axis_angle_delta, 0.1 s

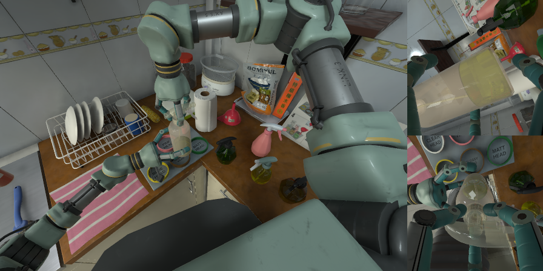R 470 -92 338, 0 0 -100, -50 -86 1, 28, tips 0 -22 146, 20 11 146, -18 10 146. L 472 -88 201, 9 -100 0, 0 0 -100, 117, tips 0 67 147, 58 -33 146, -58 -33 147. Base. Head -22 49. Camera 99 -29 673, 61 -25 -75, -38 -92 0

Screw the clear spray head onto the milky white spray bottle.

right position: 0.0 -0.1 0.1; gripper: 1.3; thumb: 0.0 1.8 -0.9; index: -1.9 -1.4 -1.0; middle: 1.9 -1.4 -1.1
left position: 0.0 0.0 0.0; gripper: 10.6; thumb: 0.0 -0.6 0.0; index: -0.4 0.2 0.0; middle: 0.3 0.2 0.0
base: 0.0 0.0 0.0
